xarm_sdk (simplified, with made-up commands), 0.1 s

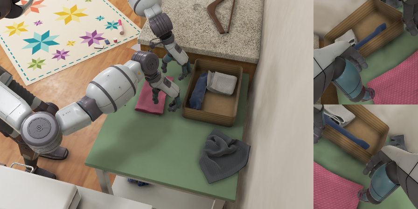R 824 4 65, -20 0 -98, 98 -2 -20, 46, tips 22 26 153, 30 92 155, 6 92 155. L 826 201 64, -20 2 -98, -98 9 20, 61, tips 22 -18 153, 30 -99 155, 6 -99 154. Camera 1004 -855 1079, -16 63 -76, 97 23 -1
right.set_servo_cartesian([824.0, 3.8, 65.3, -168.7, 0.0, 88.9])
right.set_gripper_position(328)
right.move_thumb(21.8, 25.6, 153.3)
right.move_index(29.9, 91.7, 154.8)
right.move_middle(5.7, 92.3, 154.6)
left.set_servo_cartesian([825.6, 200.9, 64.4, 168.5, -0.1, -95.2])
left.set_gripper_position(435)
left.move_thumb(21.5, -17.5, 153.1)
left.move_index(29.9, -98.6, 154.7)
left.move_middle(5.6, -99.0, 154.5)

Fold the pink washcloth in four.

right.set_servo_cartesian([820.2, -17.7, 71.1, -171.4, -0.1, 88.9])
right.set_gripper_position(323)
right.move_thumb(21.8, 27.0, 152.8)
right.move_index(29.9, 89.9, 154.8)
right.move_middle(5.6, 90.7, 154.6)
left.set_servo_cartesian([815.2, 192.2, 70.2, 171.3, -0.5, -100.0])
left.set_gripper_position(494)
left.move_thumb(21.5, -14.1, 153.1)
left.move_index(29.9, -102.2, 154.7)
left.move_middle(5.6, -102.2, 154.4)
